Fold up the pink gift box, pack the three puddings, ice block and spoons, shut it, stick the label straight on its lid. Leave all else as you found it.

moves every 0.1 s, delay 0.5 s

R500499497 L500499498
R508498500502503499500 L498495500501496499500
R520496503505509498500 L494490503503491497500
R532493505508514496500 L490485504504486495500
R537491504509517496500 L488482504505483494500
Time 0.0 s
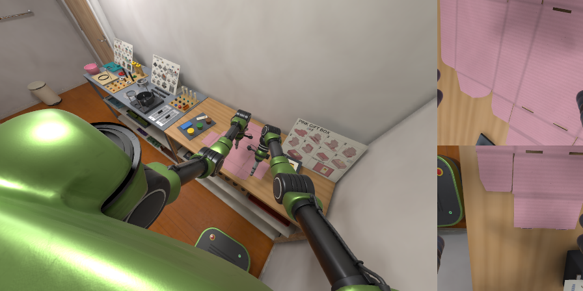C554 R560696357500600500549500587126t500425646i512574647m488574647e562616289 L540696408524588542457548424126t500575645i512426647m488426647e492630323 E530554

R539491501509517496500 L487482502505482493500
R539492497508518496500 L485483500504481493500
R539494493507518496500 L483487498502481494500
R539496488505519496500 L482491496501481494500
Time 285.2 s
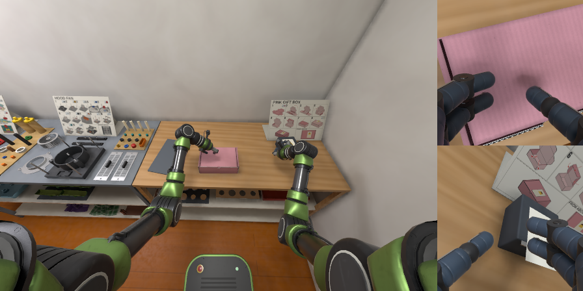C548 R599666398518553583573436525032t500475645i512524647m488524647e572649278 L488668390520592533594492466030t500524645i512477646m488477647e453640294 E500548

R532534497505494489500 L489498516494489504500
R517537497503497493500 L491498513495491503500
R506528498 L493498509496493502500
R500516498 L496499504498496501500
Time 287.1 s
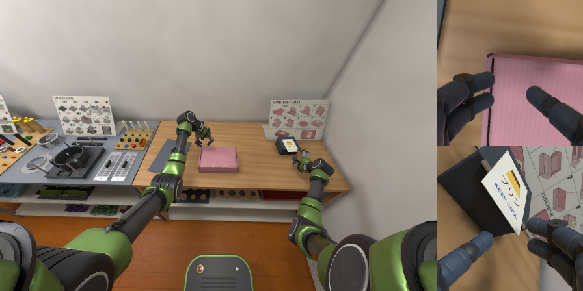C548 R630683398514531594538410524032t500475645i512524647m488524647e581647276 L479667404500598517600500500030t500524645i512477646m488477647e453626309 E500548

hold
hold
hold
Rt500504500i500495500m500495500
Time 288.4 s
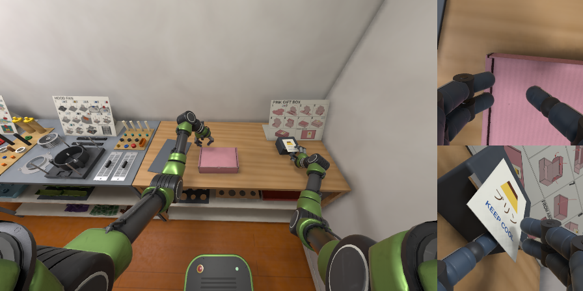C548 R629682405514531594538410524020t500481645i512517647m488518647e582644282 L479667404500598517600500500030t500524645i512477646m488477647e453626309 E500548

Rt500505500i500495500m500494500
Rt500506500i500495500m500497500
Rt500505498i500497499m500496498
Rt500512494i500492496m500490495
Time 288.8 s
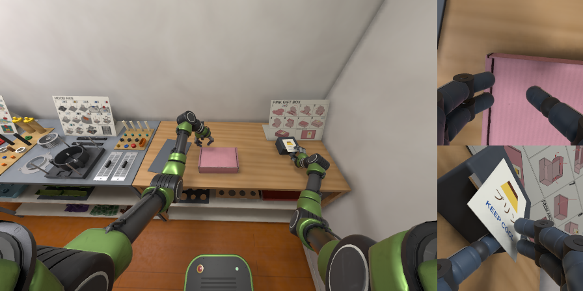C548 R629683405514531594538410524009t500485645i512512647m488512647e582644282 L479667404500598517600500500030t500524645i512477646m488477647e453626309 E500548

Rt500519489i500488493m500483491
Ri500488493m500482491
Rt500517491i500487493m500482491
hold
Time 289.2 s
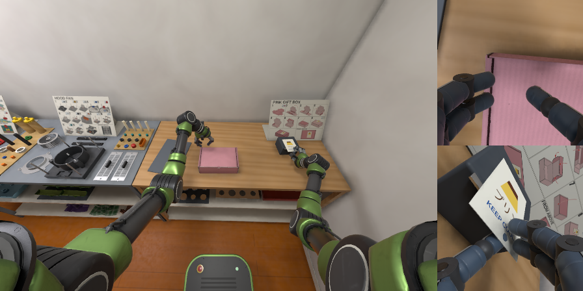C548 R629683405514531594538410524002t500489647i512506647m488509648e582644282 L479667404500598517600500500030t500524645i512477646m488477647e453626309 E500548

Rm500483492
Rt500515492
hold
L499499499
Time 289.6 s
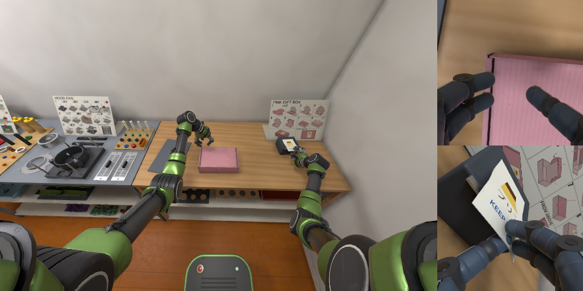C548 R629682405515530594537410523000t500493644i512504645m488507646e583644282 L479667404500598517600500500030t500524645i512477646m488477647e454626309 E500548

R499501497499500501500
R499495493500500503500
R499487488501501506500
R499475489503503511500
R499464493506504515500
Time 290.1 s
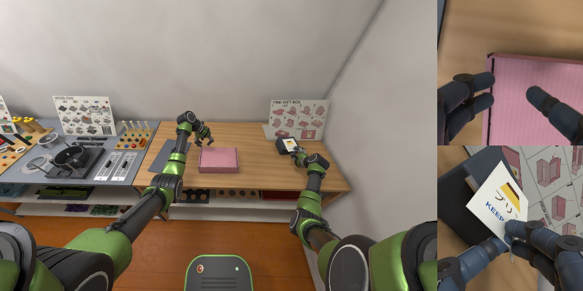C548 R629682405515530594537410523000t500494644i512504645m488506646e583644282 L479667404500598517600500500030t500524645i512477646m488477647e454626309 E500548

R498455499508505519500i500487493m500488494
R495451501510505520500
R483455499509505519500
R467464496508505516500
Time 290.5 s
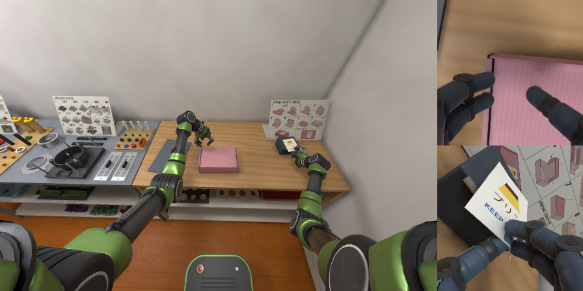C548 R629680404514530594539411522000t500494643i512503645m488505646e582644281 L479667404500598517600500500030t500524645i512477646m488477647e453626309 E500548

R450477492506504510500
R438487489504502506500
R432494487502501503500
R430498486502501502500
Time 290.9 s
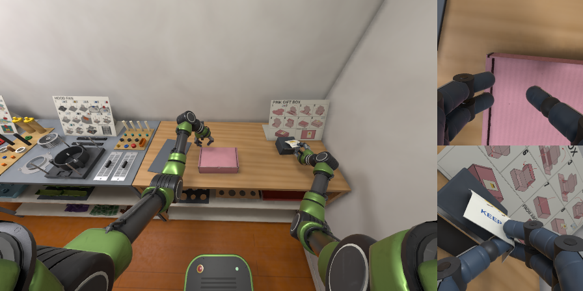C548 R628667403514525596557419513000t500495643i512502644m488502645e583645279 L479667404500598517600500500030t500524645i512477646m488477647e453626309 E500548

R430499486
R430499486502501501500
R430498486501501501500
R430499486501501502500
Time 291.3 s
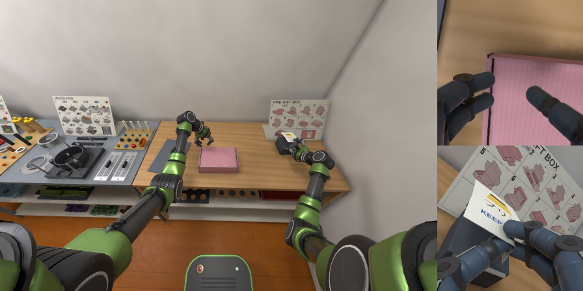C548 R615658401516521597569428504000t500495643i512502644m488502645e576649273 L479667404500598517600500500030t500524645i512477646m488477647e453626309 E500548

R430499486501501502500
R430499486502501502500t500513494i500487493
R431499486
R432499486501501501500
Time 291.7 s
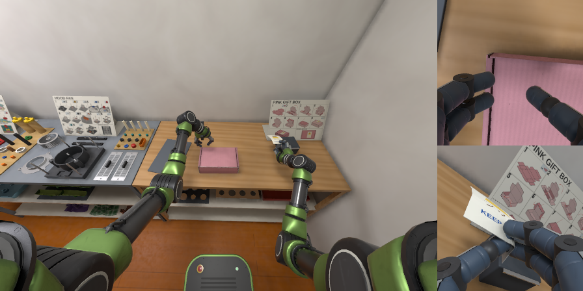C548 R591657396517520597570429502000t500495643i512502644m488502645e566654263 L479667404500598517600500500030t500524645i512477646m488477647e453626309 E500548

R434499487501501501500
R436498487501501502500
R438499488
R439499488501501502500
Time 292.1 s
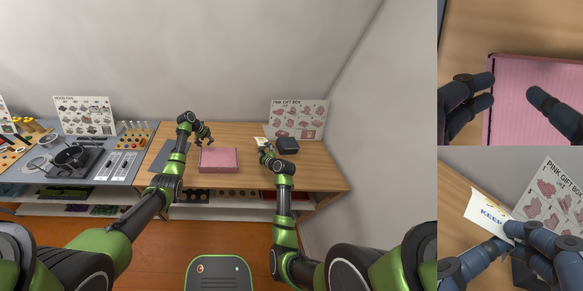C548 R568657392518519596572431500000t500495643i512502644m488502645e560656255 L479667404500598517600500500030t500524645i512477646m488477647e454626310 E500548

R441499488
R442499488501501501500
R443501488501500501500i500486492
R446504489501500501500
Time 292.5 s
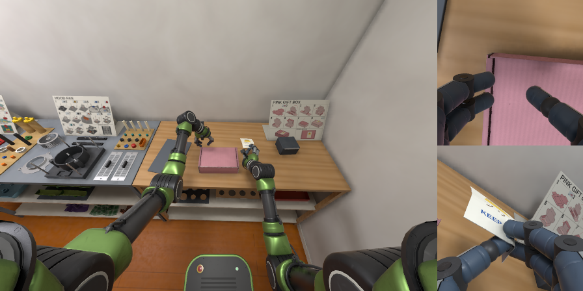C548 R546657388520518596573432498000t500495643i512502644m488502645e557657250 L479667404500598517600500500030t500524645i512477646m488477647e454626310 E500548

R460512491501500501500
R476519493
R491518495
hold
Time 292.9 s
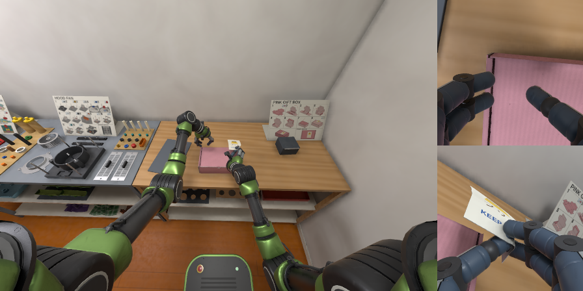C548 R526657384521518596574433497000t500495643i512502644m488502645e555657250 L479667404500598517600500500030t500524645i512477646m488477647e454626310 E500548

R500503498
hold
hold
hold
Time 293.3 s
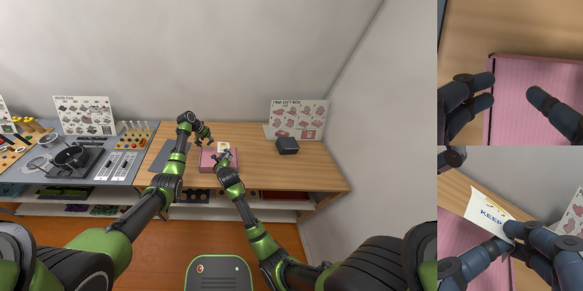C548 R511660381521517596575434496000t500495643i512502644m488502645e553656251 L479667404500598517600500500030t500524645i512477646m488477647e454626310 E500548

hold
R501499499
hold
hold
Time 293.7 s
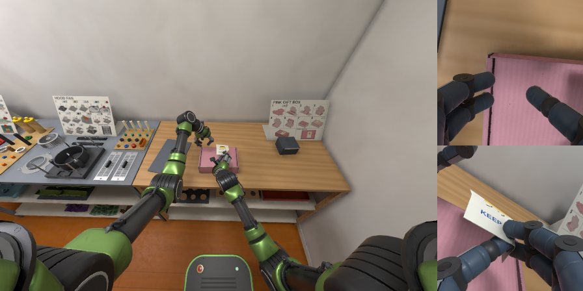C548 R510663380521517596575434496000t500495643i512502644m488502645e553656251 L479667404500598517600500500030t500524645i512477646m488477647e454626310 E500548

hold
R499505501496500497500
R498511502492500494500
R497516503489500492500
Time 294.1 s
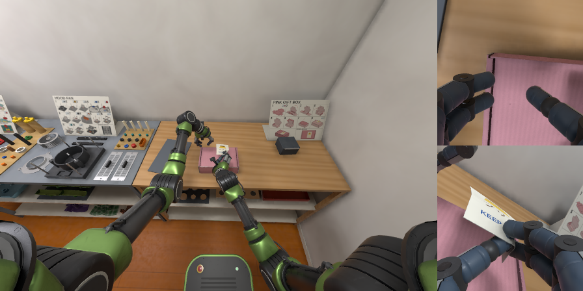C548 R510663380521517596575434496000t500495643i512502644m488502645e553656251 L479667404500598517600500500030t500524645i512477646m488477647e454626310 E500548

R497518503489500491500
R498518502490500493500t500512494i500485491
R499517500492499496500
R499513498491499498500
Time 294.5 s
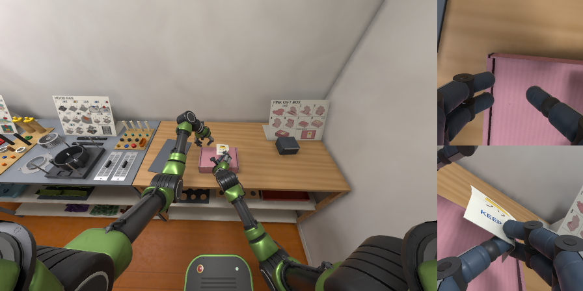C548 R510664380521519596574432497000t500495643i512502644m488502645e553656251 L479667404500598517600500500030t500524645i512477646m488477647e454626310 E500548

R500509497489500499500
R500506497485500500500
R500506497483500500500
R500505497483500501500
